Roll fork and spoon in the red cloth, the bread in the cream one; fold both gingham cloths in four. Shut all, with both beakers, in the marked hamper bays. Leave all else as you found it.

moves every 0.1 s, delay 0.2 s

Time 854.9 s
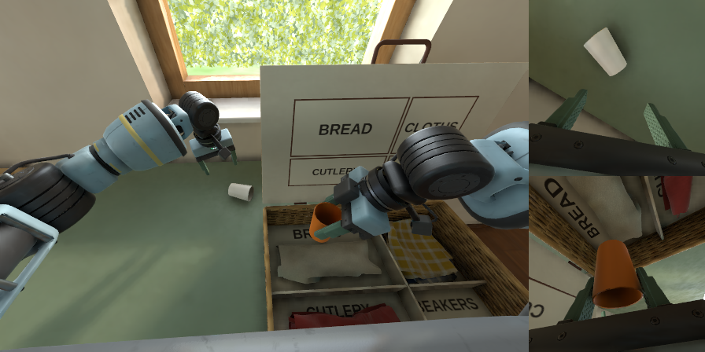C546 R530589303454588513474501404056e630550278 L466604362505599516410511457085e412562296 E497546

L496502502494485499500
L497502501493486498500
L498502501493485498500
L497502501493485499500
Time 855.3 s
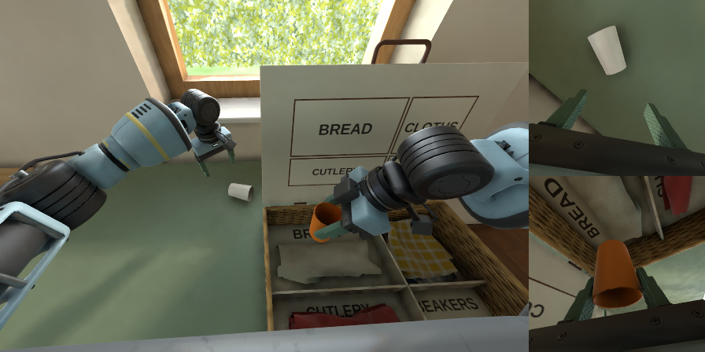C546 R530589303454588513474501404056e630550278 L465605362504600508421508440085e416562298 E497546

L499503501494485499500
L507507499496486499500e508500502
L517512495498487500500
L523515494500488502500
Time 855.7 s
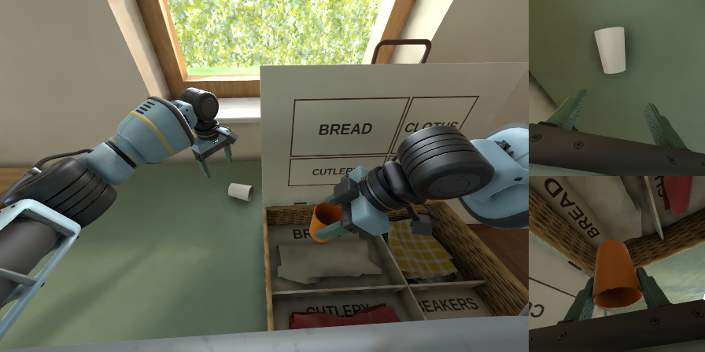C546 R530589303454588513474501404056e630550278 L464606363506600497438502421085e420562299 E497546

L526517493501489502500
L527519493502489502500
L526518493502488502500
L522515494501490501500
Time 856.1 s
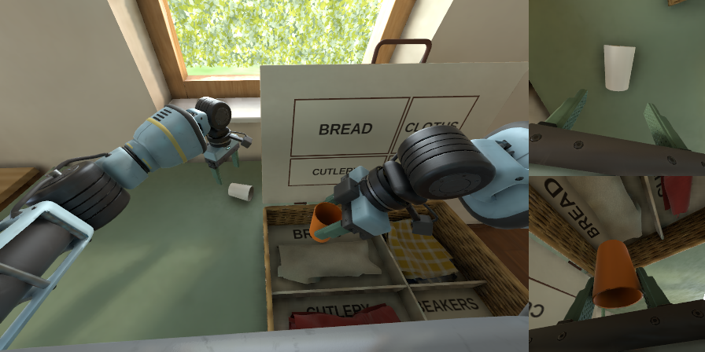C546 R530589303454588513474501404056e630550278 L471611361505600497452499412085e425565299 E497546

L516510496500493501500
L508506498
hold
L500500500
